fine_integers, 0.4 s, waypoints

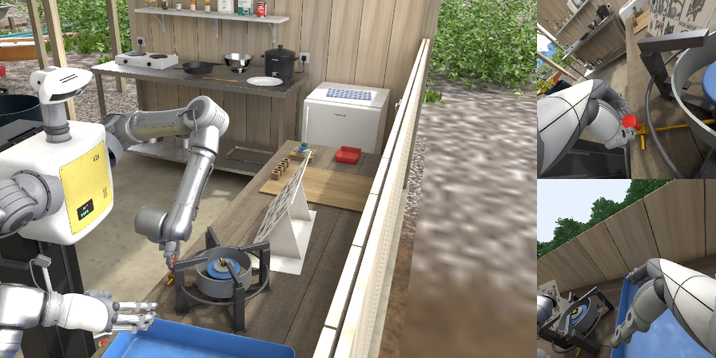R 436 -356 251, 20 84 -50, 97 -24 0, 104, tips 9 -10 133, 25 113 135, 7 113 135, -11 113 131. L 371 -5 91, 0 0 -100, 19 -98 0, 25, tips 15 -30 134, 24 -71 135, 6 -71 135, -11 -47 60. Base. Camera 881 -1022 933, -19 87 -45, 97 22 3
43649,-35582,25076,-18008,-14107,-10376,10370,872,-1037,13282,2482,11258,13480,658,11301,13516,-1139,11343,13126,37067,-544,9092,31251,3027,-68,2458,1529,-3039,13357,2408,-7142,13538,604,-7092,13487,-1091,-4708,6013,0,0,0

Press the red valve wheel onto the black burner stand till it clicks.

43655,-35617,25068,-18007,-14114,-10374,10348,832,-1019,13244,2491,11222,13493,657,11282,13493,-1140,11305,13136,37035,-615,8940,31244,3024,-63,983,1129,-7739,10957,2160,-4416,12440,570,-4766,12312,-1089,-4646,6006,5,9,0
